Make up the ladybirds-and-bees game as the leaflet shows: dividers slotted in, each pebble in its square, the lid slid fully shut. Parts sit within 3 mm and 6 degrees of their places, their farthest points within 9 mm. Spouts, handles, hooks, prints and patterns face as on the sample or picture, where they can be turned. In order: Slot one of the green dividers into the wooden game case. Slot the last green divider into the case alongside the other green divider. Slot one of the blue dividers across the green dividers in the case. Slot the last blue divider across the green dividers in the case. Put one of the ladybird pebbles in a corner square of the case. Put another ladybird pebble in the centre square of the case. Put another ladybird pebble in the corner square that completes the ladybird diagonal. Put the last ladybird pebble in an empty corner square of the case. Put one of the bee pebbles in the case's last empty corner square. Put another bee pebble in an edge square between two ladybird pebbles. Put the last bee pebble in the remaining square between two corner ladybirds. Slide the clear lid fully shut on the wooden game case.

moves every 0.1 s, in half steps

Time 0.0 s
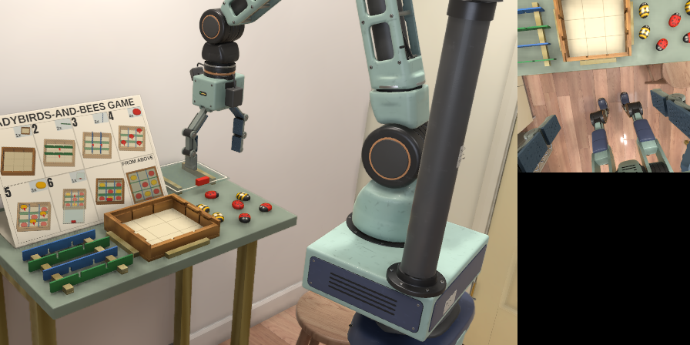C523 R483622555500600500559500581138e542502512

hold
B503499500
B510496500
B514493500
B511495500
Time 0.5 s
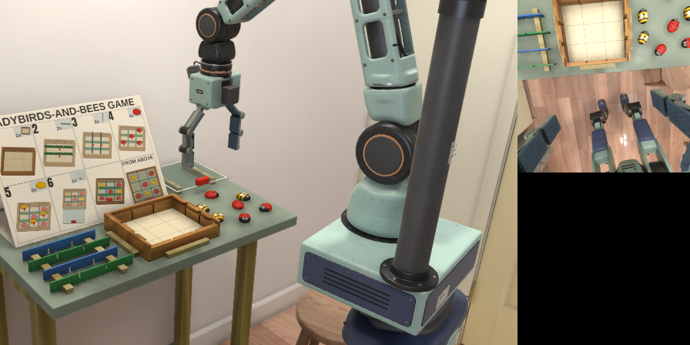C523 R481622559500600500559500581138e541502516

hold
hold
hold
hold
hold
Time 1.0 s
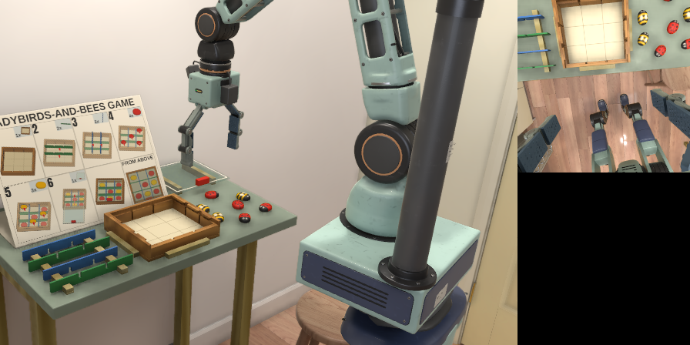C523 R481622559500600500559500581138e540502517

R493504495500494500460
R483512491500488500460
R468524484500478500460
R454532475500468500460
R439542466502458500460
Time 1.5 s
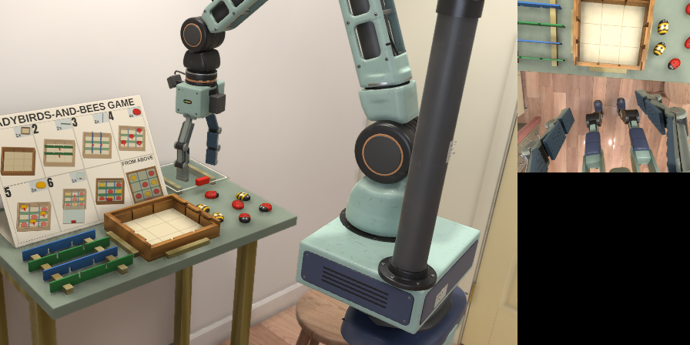C523 R474626556500600500545500589102e535504519

R430550460502450500460
R427552458500448500460
R425552457500448502460
R426552460500448502465
R427552458500448502500
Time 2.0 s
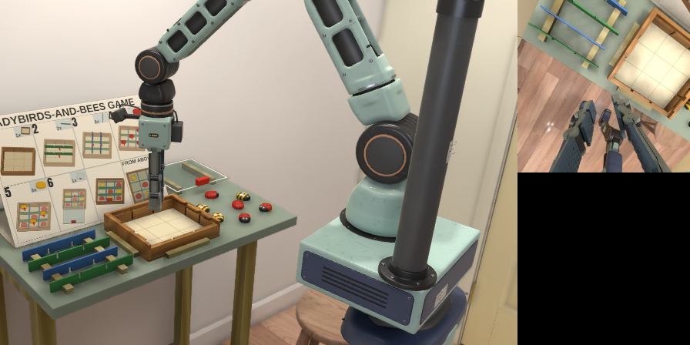C523 R452642543500600500492500600024e518513523

R427552458500448502500
R427552458500448502500
R427552458500448500500
R428552460502448500500
R434548463502452502500
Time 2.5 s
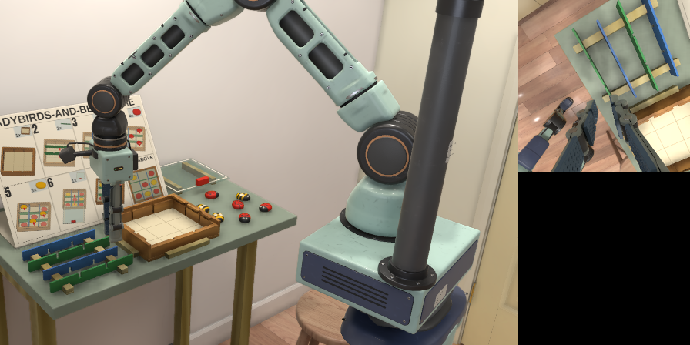C523 R434655533501600500450500586024e500528526

R443546467500460502500
R461544478500472502500
R478544488500484502500
R491534494500494502500
R498522500
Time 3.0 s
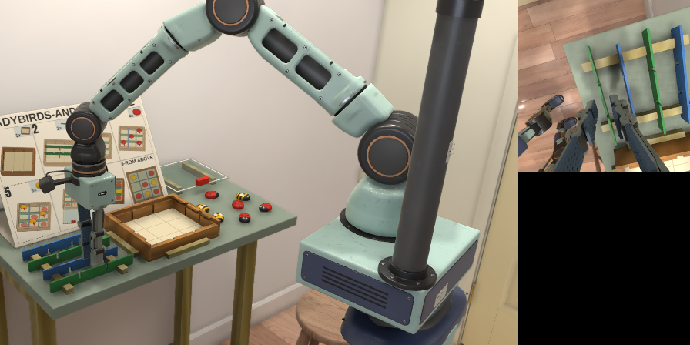C523 R425668527500600500431500572024e491539526

hold
R502502500
hold
hold
R500514500
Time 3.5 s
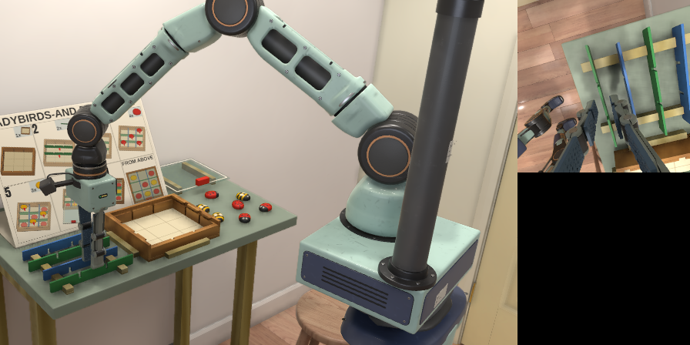C523 R425668527500600500431500573024e491540526

R500528500
R500532498
R500526498
R500514500500500502500
hold
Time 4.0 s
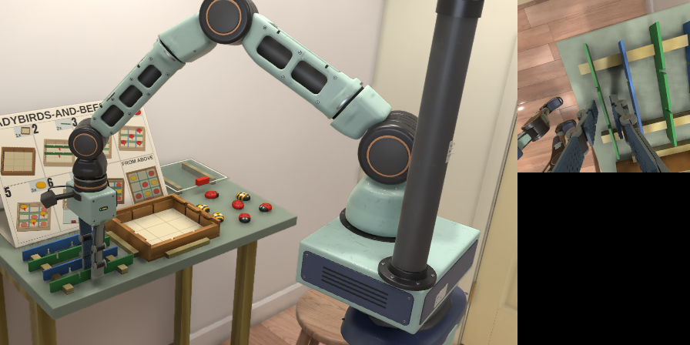C523 R425675527499600500431500573024e489544526

hold
hold
R500500500500500500476
hold
hold
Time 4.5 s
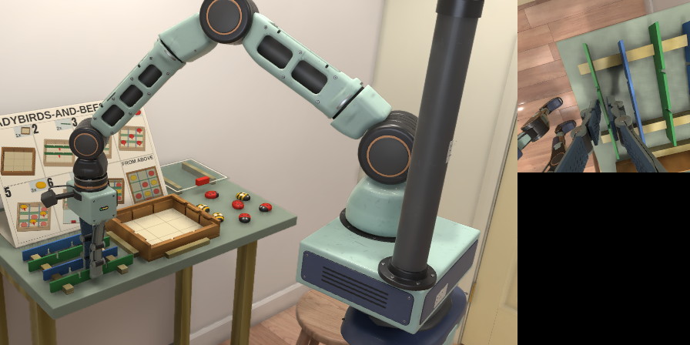C523 R425675527499600500431499573008e489543527

hold
hold
hold
R500494500
R500480500
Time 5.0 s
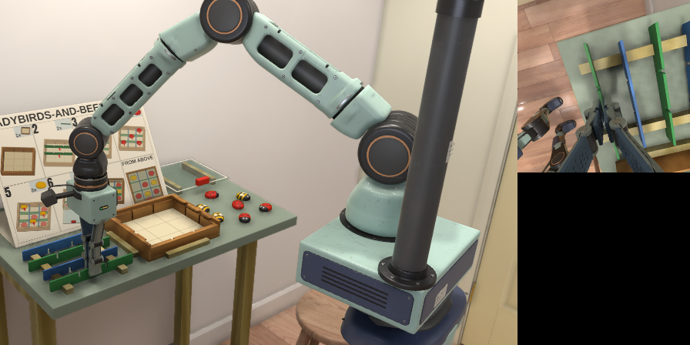C523 R425674527499600500431500573003e489543527

R502460500
R502440500
R510438514
R524452537
R539472562
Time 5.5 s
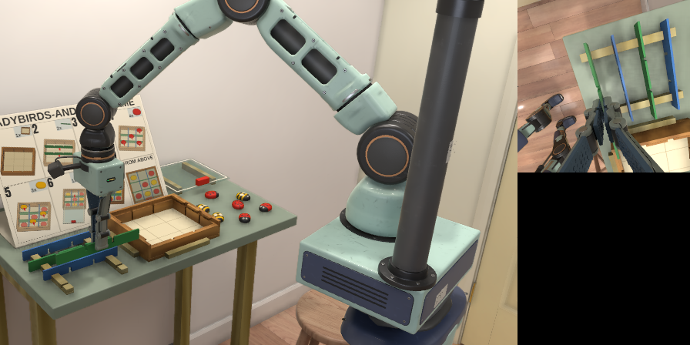C523 R429660532499600500431499573003e496534528

R552488583
R558498590
R560500593
R558500590
R556500590
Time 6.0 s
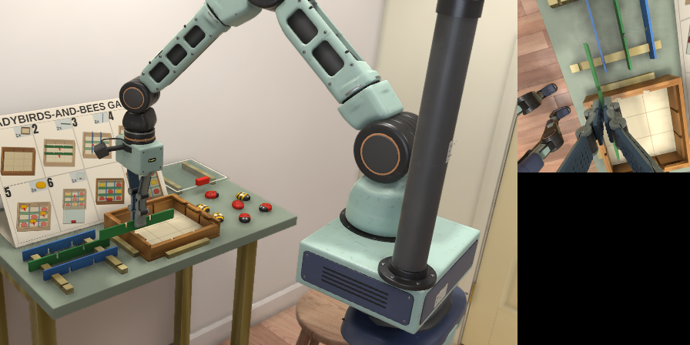C523 R445659557499600500431499573003e507529540

R555500588500500498500
R553500583
R546506572
R535512553
R522518533
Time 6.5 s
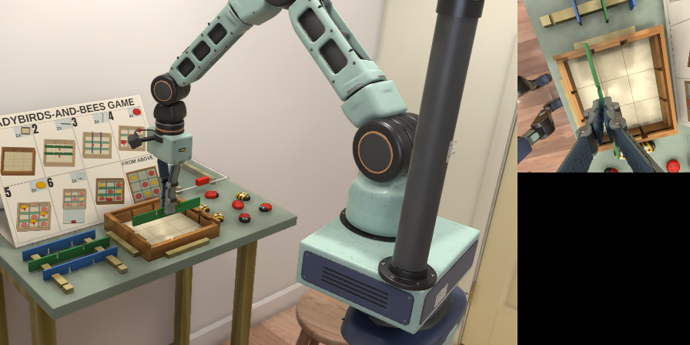C523 R457661576499600500431500573003e515530550

R510520514
R502514502
R498506500
hold
hold
R500508498
